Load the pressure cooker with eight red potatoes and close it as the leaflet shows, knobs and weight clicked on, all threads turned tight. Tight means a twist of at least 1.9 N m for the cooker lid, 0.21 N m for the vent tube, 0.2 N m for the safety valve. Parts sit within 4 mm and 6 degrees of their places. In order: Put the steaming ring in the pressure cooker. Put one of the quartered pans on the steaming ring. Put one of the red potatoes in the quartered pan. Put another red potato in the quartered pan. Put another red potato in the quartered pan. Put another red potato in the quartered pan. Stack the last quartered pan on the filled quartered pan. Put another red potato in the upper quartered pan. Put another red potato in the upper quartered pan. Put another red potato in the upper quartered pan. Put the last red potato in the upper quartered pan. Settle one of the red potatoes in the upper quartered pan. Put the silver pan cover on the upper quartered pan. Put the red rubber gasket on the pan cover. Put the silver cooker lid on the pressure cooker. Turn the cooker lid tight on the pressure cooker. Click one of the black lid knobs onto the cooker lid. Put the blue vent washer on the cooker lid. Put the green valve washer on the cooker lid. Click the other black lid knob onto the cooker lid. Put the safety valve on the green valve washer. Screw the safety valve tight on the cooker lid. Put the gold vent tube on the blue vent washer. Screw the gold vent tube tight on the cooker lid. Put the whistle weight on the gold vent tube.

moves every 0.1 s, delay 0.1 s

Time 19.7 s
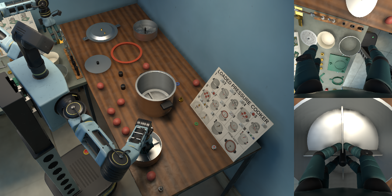C551 R500817413500600500589500545001t519491631i519508632m481508632r481491631e475727349 L363748567500600500565500424112t519566631i519434631m481434631r481566631e301694522

Rt500527482i500461468m500461468r500540468
hold
Rt500524484i500463469
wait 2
R499498500
R499493500
R499486500
R499473499
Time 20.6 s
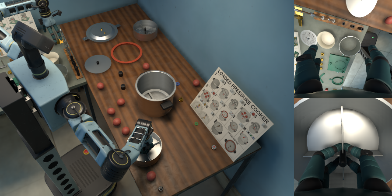C551 R501817413500600500589500545000t519493629i519506630m481506630r481494630e475727349 L363748567500600500565500424112t519566631i519434631m481434631r481566631e301694522

R499463500
R500453502
R500448507
R503445517
R504445527
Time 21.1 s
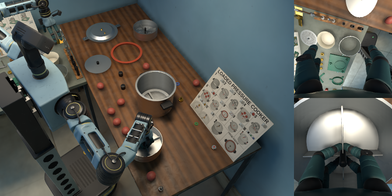C551 R501802413500600500589500545000t519494629i519506630m481506630r481494630e471727346 L363748567500600500565500424112t519566631i519434631m481434631r481566631e301694522

R506444536
R507445542
R509446549
R510449556
R512458565500499500500
